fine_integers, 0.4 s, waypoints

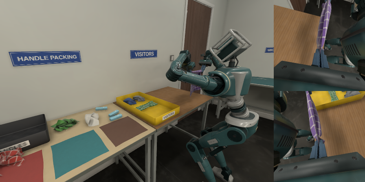R 295 -114 1089, 0 56 -83, 100 0 0, 3. L 291 113 1089, -1 -55 -83, -100 1 0, 2. Base. Camera -278 1157 1287, 75 -58 -30, -62 -79 -2
29495,-11433,108900,-18771,-18846,-5826,252,29092,11335,108947,18745,-18947,5650,174,0,0,0

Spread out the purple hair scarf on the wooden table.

29496,-11464,108912,-18772,-18847,-5826,527,29095,11370,108964,18735,-18924,5663,4,2,3,0
